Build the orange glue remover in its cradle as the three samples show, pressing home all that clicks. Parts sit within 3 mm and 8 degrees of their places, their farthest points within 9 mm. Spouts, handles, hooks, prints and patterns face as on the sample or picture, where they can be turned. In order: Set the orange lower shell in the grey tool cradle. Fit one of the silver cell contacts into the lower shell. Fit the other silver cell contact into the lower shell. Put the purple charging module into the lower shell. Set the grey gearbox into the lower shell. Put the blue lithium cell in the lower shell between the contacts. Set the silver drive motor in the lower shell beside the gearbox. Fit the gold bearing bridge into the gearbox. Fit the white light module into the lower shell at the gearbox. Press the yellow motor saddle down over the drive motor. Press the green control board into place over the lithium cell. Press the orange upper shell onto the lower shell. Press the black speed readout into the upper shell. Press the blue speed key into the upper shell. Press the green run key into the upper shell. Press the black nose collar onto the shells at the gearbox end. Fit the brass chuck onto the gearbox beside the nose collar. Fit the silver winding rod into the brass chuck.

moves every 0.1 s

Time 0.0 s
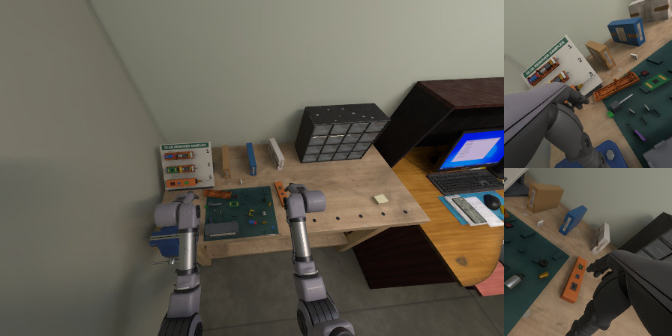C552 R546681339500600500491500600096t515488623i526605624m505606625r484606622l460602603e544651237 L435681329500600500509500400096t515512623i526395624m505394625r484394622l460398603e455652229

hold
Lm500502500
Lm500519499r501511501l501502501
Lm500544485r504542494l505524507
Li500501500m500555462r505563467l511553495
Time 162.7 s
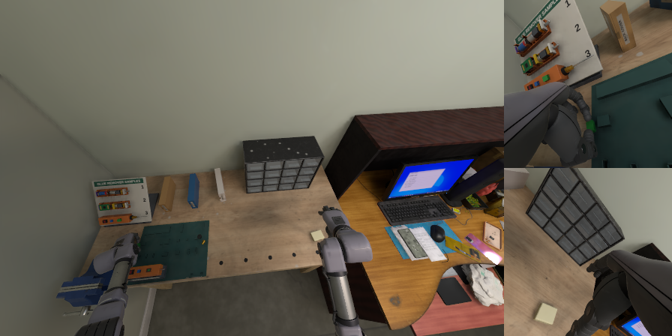C551 R577675307521597510493491599096t515488623i526605624m505606625r484606622l460602603e567658203 L354731301500600500546500411005t514470608i522442610m505457565r488459558l473461553e409643225

L504487496500497500500m500499498r500499498l500499498
L509481491500491500500
L519479483500482500500
L526479479501474500500m500499499r500499499l500499499
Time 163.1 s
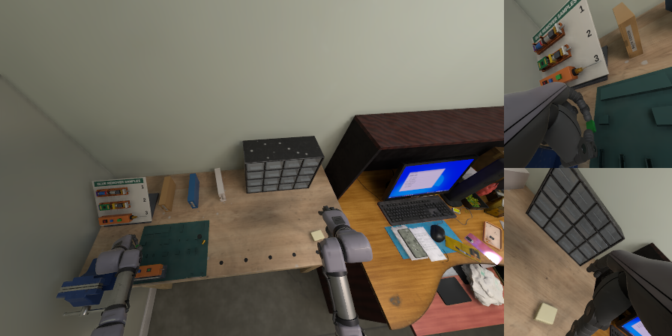C551 R577675308521597510493491599096t515488623i526605624m505606625r484606622l460602603e567658203 L359722296500600500563500422006t514470608i522442610m505456564r488458556l472461552e410648211

L530480475501466501500
L532480473501460501500
L534478471501455502500
L534478471501453502500
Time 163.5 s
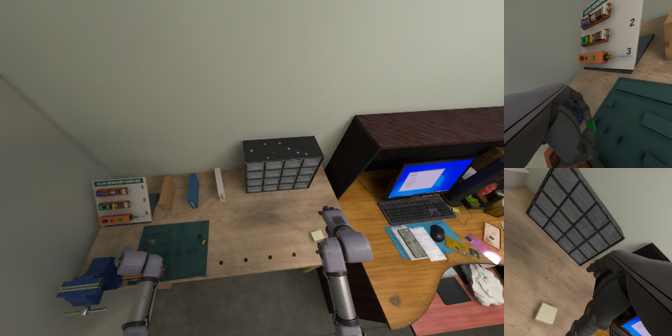C551 R577675307521597510493491599096t515488623i526605624m505606625r484606622l460602603e567658203 L373713284497600501596503473006t514470608i522442610m505455563r488457555l472460551e422654199

L535478471501455502500
L536478469500459501500
L531488473499468501500
L520505483498481500500
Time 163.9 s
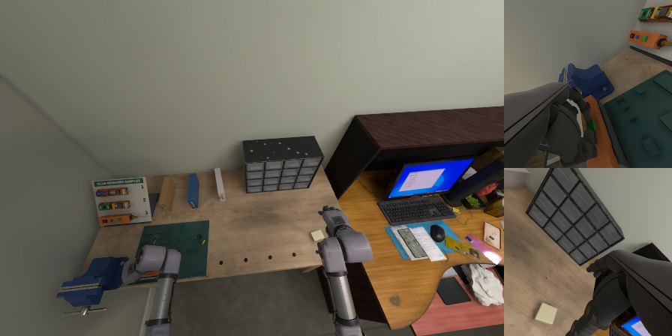C552 R576674310521597510493491599096t515488623i526605624m505606625r484606622l460602603e566657206 L386706276494600501597505525006t514470608i522442610m505455563r488457555l472460551e434657203

L511511492499491500500
L504506497499497500500
L501502499
hold
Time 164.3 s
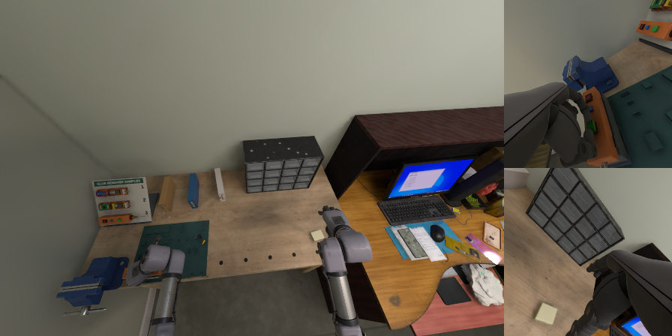C551 R577675308521597511493491599096t515488623i526605624m505606625r484606622l460602603e567658203 L388709270494600499595506531006t514470608i522442610m505455563r488457555l472460551e438658200

hold
L500501500499501498500
L499501500497504496500
L498502500497504496500
